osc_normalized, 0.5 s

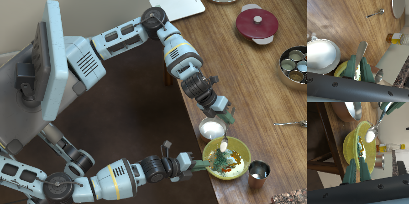R 693 259 68, 47 77 -44, 24 37 90, 10. L 671 432 129, 57 26 -78, 81 1 59, 13. Camera 1145 -489 1651, -39 44 -81, 77 63 -4

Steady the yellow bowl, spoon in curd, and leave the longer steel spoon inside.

[0.000, 0.000, 0.000, 0.000, 0.000, 0.000, 0.85, 0.043, -0.178, 0.002, 0.506, -0.294, -0.014, 0.90]
